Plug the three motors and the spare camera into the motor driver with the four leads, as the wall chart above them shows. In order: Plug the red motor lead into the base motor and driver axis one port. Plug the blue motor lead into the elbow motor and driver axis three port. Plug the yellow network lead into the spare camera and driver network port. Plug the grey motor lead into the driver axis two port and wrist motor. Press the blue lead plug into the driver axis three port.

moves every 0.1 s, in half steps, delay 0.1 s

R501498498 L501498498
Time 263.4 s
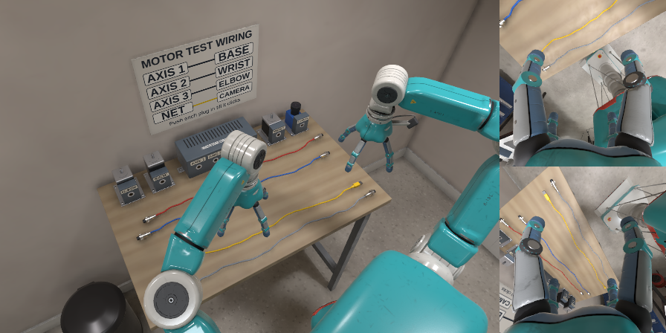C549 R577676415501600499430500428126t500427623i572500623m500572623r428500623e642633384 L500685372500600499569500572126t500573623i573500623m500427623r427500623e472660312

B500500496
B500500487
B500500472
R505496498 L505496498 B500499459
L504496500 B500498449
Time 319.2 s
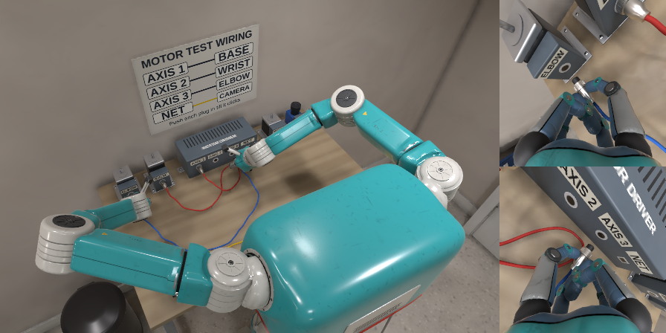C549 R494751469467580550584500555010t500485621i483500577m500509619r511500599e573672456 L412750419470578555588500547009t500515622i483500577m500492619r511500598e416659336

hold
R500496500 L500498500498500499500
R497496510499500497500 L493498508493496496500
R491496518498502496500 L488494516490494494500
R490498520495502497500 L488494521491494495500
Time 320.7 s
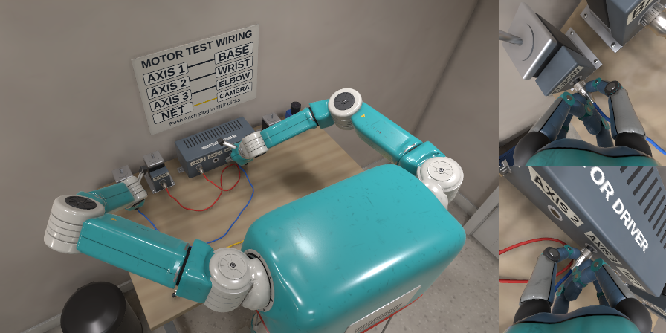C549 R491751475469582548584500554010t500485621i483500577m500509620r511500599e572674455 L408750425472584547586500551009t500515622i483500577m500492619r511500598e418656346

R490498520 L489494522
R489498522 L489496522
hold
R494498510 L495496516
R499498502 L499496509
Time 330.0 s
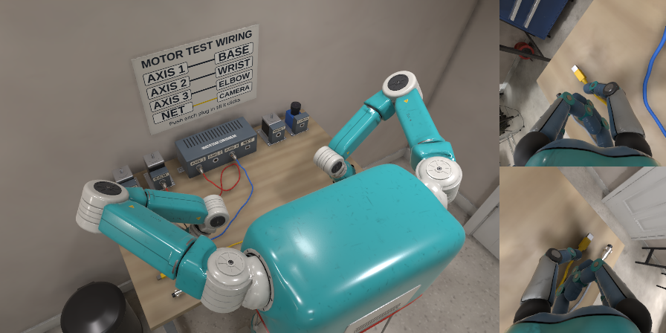C549 R592750450554579529549498413021t500489621i483500577m500523623r511500599e613667468 L451749371446579470453502588021t500511621i483500577m500477623r511500598e424667363

R523520512 L473518486500496500500
R520522510 L478524489500496500500
R516526508 L483526490500496500500
R511524505 L488524493
R506520501 L493520496
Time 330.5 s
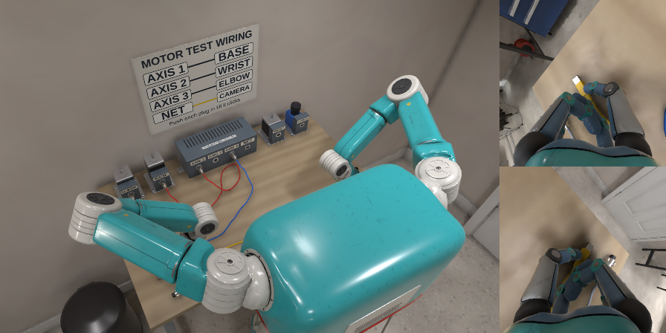C549 R597757453555579529549498413021t500489621i483500577m500523623r511500599e617671468 L444756367448579467449502586021t500511621i483500577m500477623r511500598e421670358

R503510499 L498510499
hold
L501498498
hold
Rm500501501
R498496499 L500494500
R497492501501500498500 L501492503
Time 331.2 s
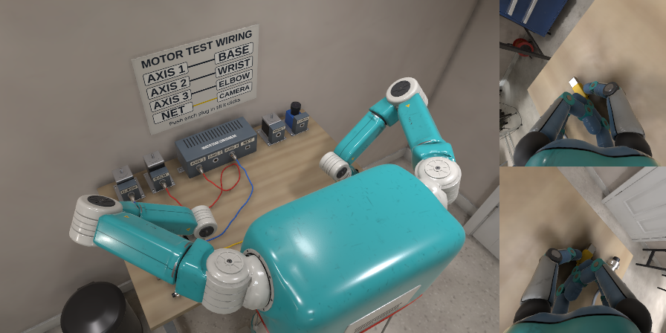C549 R598759453555579529549498413021t500489621i483500577m500523623r511500599e618673468 L444758367448579467450502586021t500511621i483500577m500477623r511500598e421672357

hold
Rm500499500 L503496499
Rm500499499
hold
Lm500508500
Lt500501500m500510498
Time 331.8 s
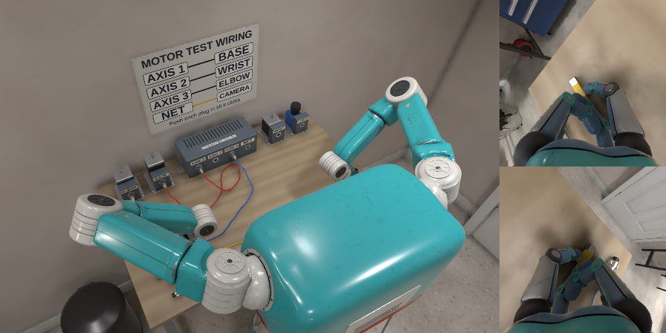C549 R597758453555578529549498413021t500489621i483500577m500523623r511500599e617672468 L444757368447579467450502586021t500511621i483500577m500477623r511500598e421672357

Lm500512497
Lm500512495
Lm500512495
Lt500496498m500512494
Lt500492495m500513493
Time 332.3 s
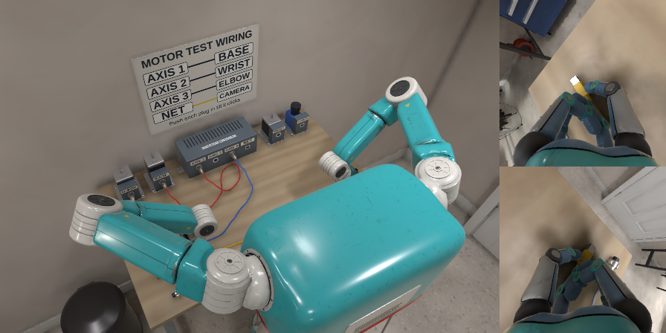C549 R597758453555578529549498413021t500489621i483500577m500523623r511500599e617672468 L444757368447579467450502586011t500513622i483500577m500489621r511500598e421672357

L500498500m500513492
Lt500493496m500513492
Lt500494497
Lt500495497
hold
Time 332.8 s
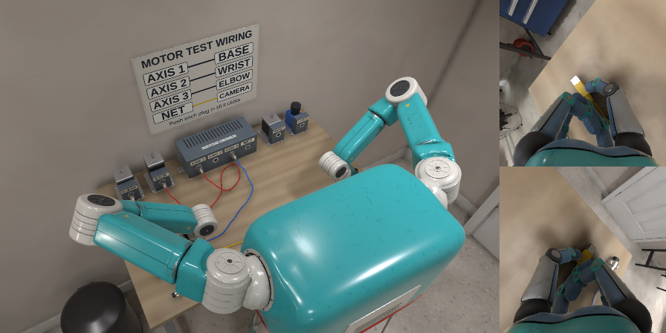C549 R597758453555578529549498413021t500489621i483500577m500523623r511500599e617672468 L444757368447579467450502586009t500514622i483500577m500492620r511500598e421672357

hold
Rm500493501
Rm500490498
Rm500489497
Rm500488495
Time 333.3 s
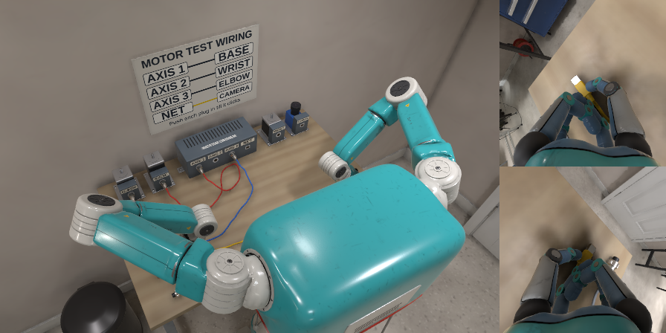C549 R597758453555578529549498413016t500489621i483500577m500519623r511500599e617672468 L444757368447579467450502586009t500515622i483500577m500493619r511500598e421672357

Rm500489495
Rt500503498m500489495
Rt500507495m500488494
Rm500488494
Rt500509494
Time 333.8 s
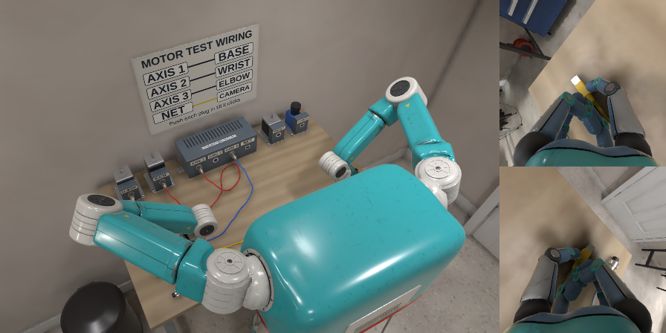C549 R597758453555578529549498413010t500487622i483500577m500510620r511500599e617672468 L444757368447579467450502586009t500515622i483500577m500493619r511500598e421672357

Rt500509495m500489494
Rt500508495
hold
Lt500506500m500496500
Lt500511500m500493500
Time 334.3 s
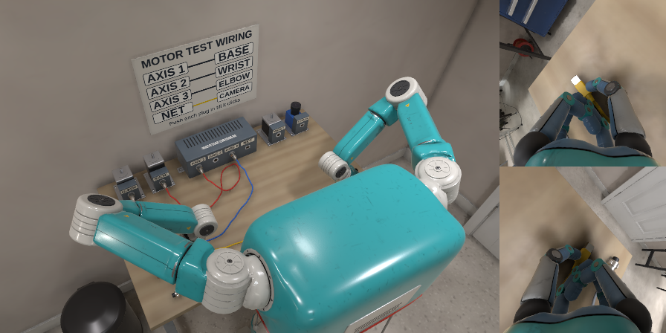C549 R597758453555578529549498413009t500487620i483500577m500510621r511500599e617672468 L444757368447579467450502586009t500515622i483500577m500493619r511500598e421672357

Lt500511500m500493500
Lt500511499m500492501
Lt500503498m500489503
Lt500497498m500490504
Lt500494497m500493503
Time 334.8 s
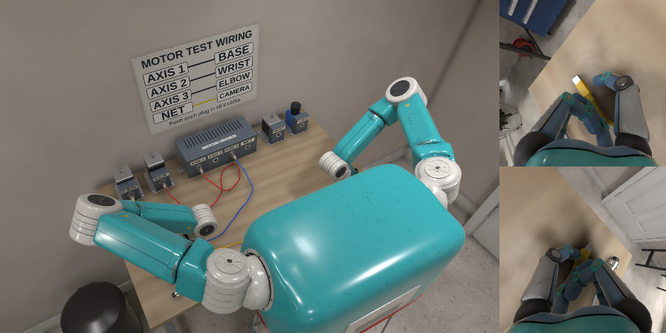C549 R597758453555578529549498413009t500488620i483500577m500510621r511500599e617672468 L444757368448579467450502586032t500529621i483500577m500483620r511500598e421672357

Lt500495498
Lm500499501
Lt500499500
hold
Lt500501501
hold
L501494498t500501502
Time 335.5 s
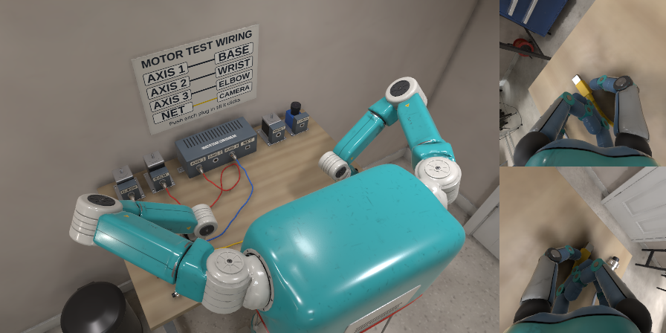C549 R597758453555578529549498413009t500488620i483500577m500510621r511500599e617672468 L444757368448579467450502586033t500523619i483500577m500476623r511500598e421672358

L503478499t500502502
L506464501t500502502e502474504
L515458507t500502502
L526462511t500502502
L533474515t500502501
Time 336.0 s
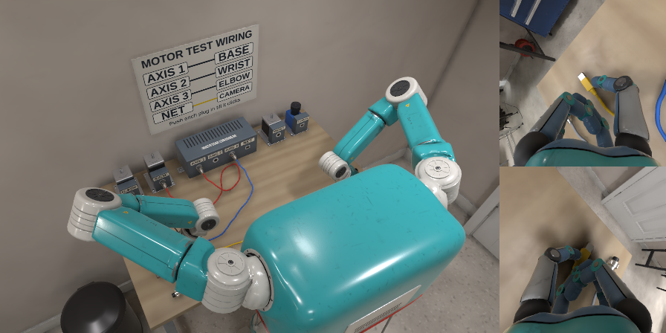C549 R597758453555578529549498413009t500487620i483500577m500510621r511500599e617672468 L446750369447579468450502586036t500526622i483500577m500477623r511500598e421667358

L533484515
L520492510t500502500
hold
L501498498
hold
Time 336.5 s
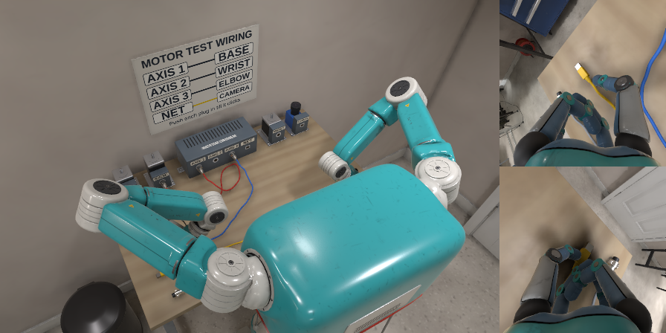C549 R597758453555578529549498413009t500487620i483500577m500510621r511500599e617672468 L451748372447579467450502586038t500528623i483500577m500477623r511500598e424666363

Lt500491501
Lt500489502
Lt500488501
Lt500491499
hold
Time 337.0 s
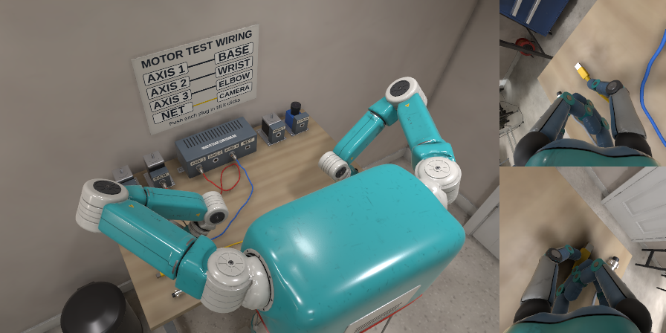C549 R597758453555578529549498413009t500488620i483500577m500510621r511500599e617672468 L452748372447579467450502586027t500517624i483500577m500477623r511500598e424666363

Lt500498499
Lt500499499
Lt500498498
Lt500497498
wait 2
L489504495
L475512492
L470518491500498500500t500501501
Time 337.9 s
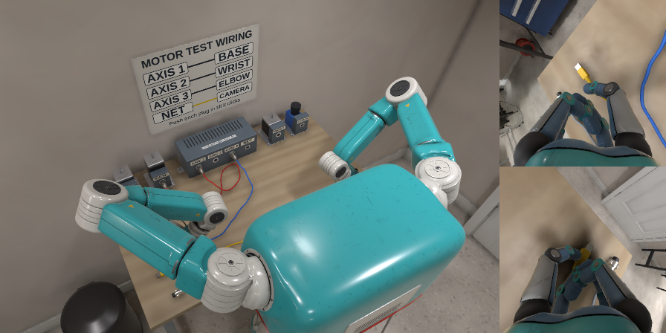C549 R597758453555578529549498413009t500488620i483500577m500510621r511500599e617672468 L451748371447579467450502586020t500510621i483500577m500477623r511500598e423667362

L475520492502496501500
L478524494
L483528494
L490524494
L494520494
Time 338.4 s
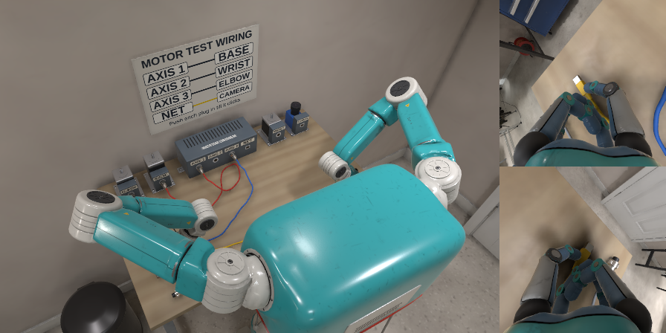C549 R597758453555578529549498413009t500487620i483500577m500510621r511500599e617672468 L444755370448579467448501585022t500511622i483500577m500477623r511500598e421670358

L497510498
hold
hold
hold
L503496499
L504494500
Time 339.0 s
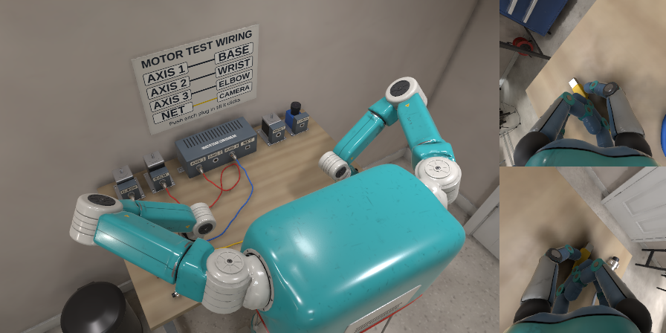C549 R597758453555578529549498413009t500487620i483500577m500510621r511500599e617672468 L443758369448579467448501585022t500512622i483500577m500477623r511500598e421672358

hold
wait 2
Lm500507501
Lm500511498
Lm500512497
Lm500513495
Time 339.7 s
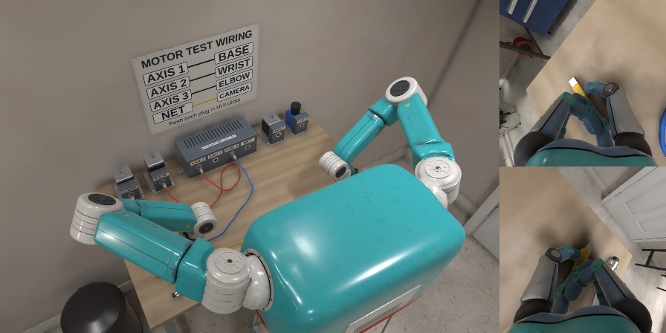C549 R597758453555578529549498413009t500488620i483500577m500510621r511500599e617672468 L443758369448579467448501585017t500512622i483500577m500481624r511500598e421671358

Lm500512495
Lt500496496m500513493
Lt500496496m500513492
Lm500513492
Lt500496497m500513492
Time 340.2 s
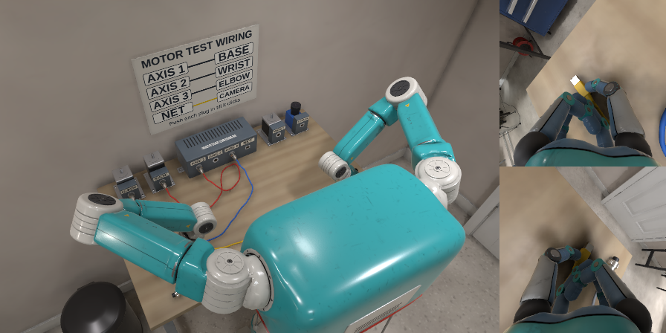C549 R597758453555578529549498413009t500488620i483500577m500510621r511500599e617672468 L443758369448579467448501585009t500514622i483500577m500491620r511500598e421671358

Lm500513492
Lm500512492
hold
hold
R498488503 L500484504
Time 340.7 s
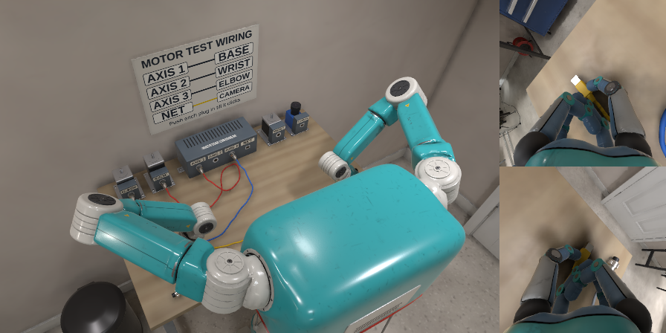C549 R597758453555578529549498413009t500487620i483500577m500510621r511500599e617672468 L443758369448579467448501585009t500517622i483500577m500494618r511500598e421671358

R493474512 L497466512
R484462526 L497454531502504501500
R476458539e498462496 L499450551502508501500e512464519
R471462552500494500500 L501454568502516501500e519464530
R466468559500488500500 L502462578502526501500
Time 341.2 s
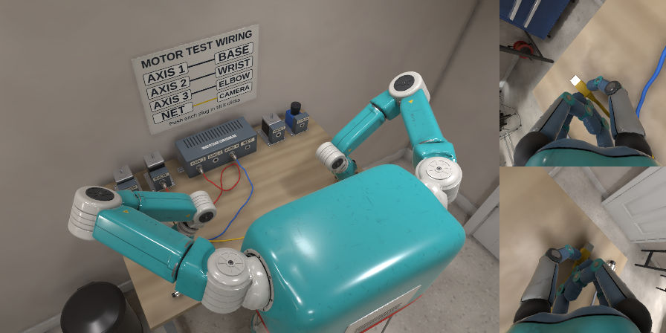C549 R594751459555578529549498413009t500487620i483500577m500510621r511500599e617666468 L443749376446579469451501587009t500517622i483500577m500495618r511500598e422665359

R465476558500480500500 L504470582503532502500
R465482558502470501500 L509476582503534502500
R467488555502466501500 L518480581503536502500
R470490550502466501500 L528482580503536502500
R474490543502464501500 L538484577506536501500
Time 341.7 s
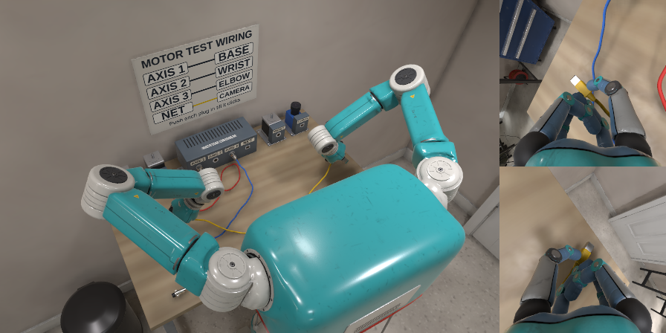C549 R584746476547578540567498425009t500488620i483500577m500510621r511500599e616661467 L444742399439578488478498598009t500517622i483500577m500495618r511500598e428660369

R480490537502464501500 L545486572506536501500
R481492531502464501500 L550486568504536500500
R482494529501464503500e509484496 L556486566504534500500e541494541
R484494526501466503500e517488499 L561488561504534500500e541490537
R488492521502466501500e518490497 L565490558504536500500
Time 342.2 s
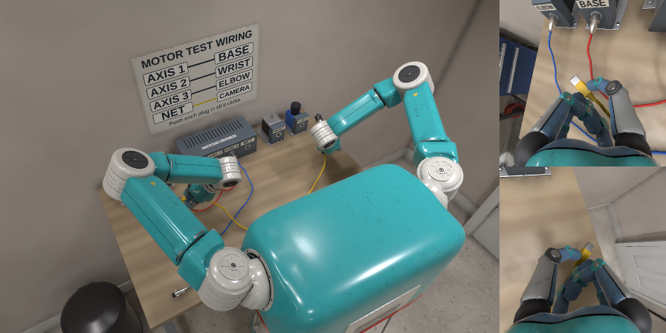C549 R577745486530579554588499452009t500488620i483500577m500510621r511500599e618658467 L457739420438578512511494599009t500517622i483500577m500495618r511500598e438659380

R491494518502464501500 L567490555505536499500
R491492518501464503500 L567490555505536499500
R491492515499466502500 L568492553504536498500
R492494514500466500500 L569494551504536498500
R491494515502464501500 L567496552504534498500
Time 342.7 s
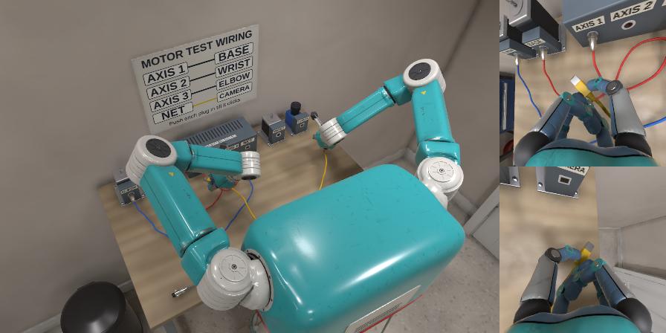C549 R573744492510579561599500483009t500487620i483500577m500510621r511500599e624656466 L475737437447577535544490589009t500517622i483500577m500495618r511500598e448658389

R490492517501464503500 L566500554504534498500
R489492519499466502500 L566502557504536498500e534508521
R485494521500466500500 L564506557505536499500e537506520
R484500523502464501500e512494496 L559512561504536498500
R484506526501464503500 L554520561504536498500
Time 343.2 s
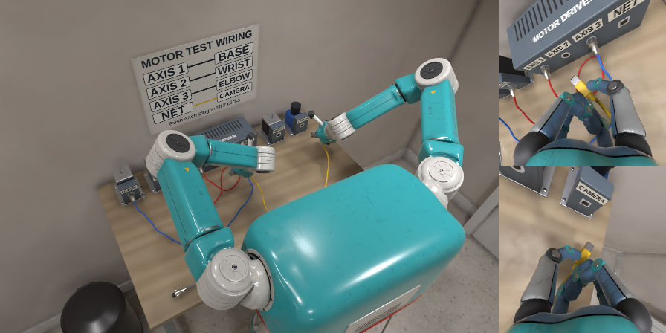C549 R570743497491579560599501513009t500488620i483500577m500510621r511500599e631654464 L492737452461577551568487572009t500517622i483500577m500494618r511500598e458660395

R482512529499466502500 L547526561505534496500
R481520531499466502500 L541534560502534497500
R480520530499472502500 L531534554502530497500
R485520524500480500500 L519530542502520497500
R491512515500488500500 L509518524501512498500
